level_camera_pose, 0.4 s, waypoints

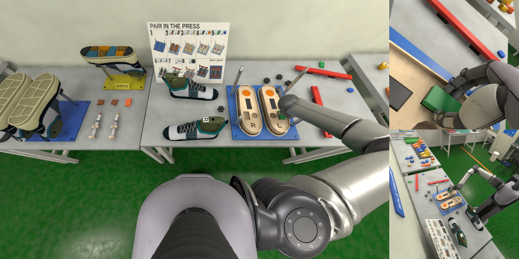R 460 587 350, 0 97 24, 100 0 -2, 23, tips 12 19 104, 20 55 105, 5 55 105, -9 36 47. Base. Head 0 66. Camera 1441, 0 91 41, 100 0 0
R615647338500597524600500498023t500500500i500500500m500500500r500500500 B500500500 E500500

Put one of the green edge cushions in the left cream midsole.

R615647338500597524600500499030t500496500i500504500m500504500r500499500 B501500500
